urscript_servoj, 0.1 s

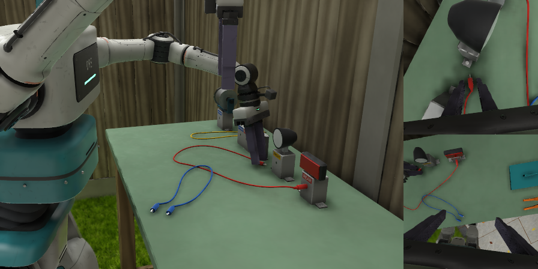R joints 134 14 -106 77 -48 97 -121, 437 -54 1182, 0 0 -100, 0 -100 0, 128. L joints 87 51 -98 82 92 -66 -8, 571 294 860, 19 -15 -97, -63 -78 0, 31. Torso joints 353. Base. Camera 376 -915 1350, 2 95 -32, 100 -1 1
servoj([2.3460, 0.2524, -1.8442, 1.3385, -0.8359, 1.7012, -2.1115]) # right
rq_move(0) # right
servoj([1.5259, 0.8912, -1.7152, 1.4384, 1.5978, -1.1479, -0.1355]) # left
rq_move(193) # left
set_torso([0.353])
set_base([0.000, 0.000, 0.0000])

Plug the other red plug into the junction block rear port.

servoj([2.3453, 0.2532, -1.8447, 1.3394, -0.8361, 1.7006, -2.1111]) # right
servoj([1.5159, 0.8891, -1.7168, 1.4345, 1.5941, -1.1390, -0.1371]) # left
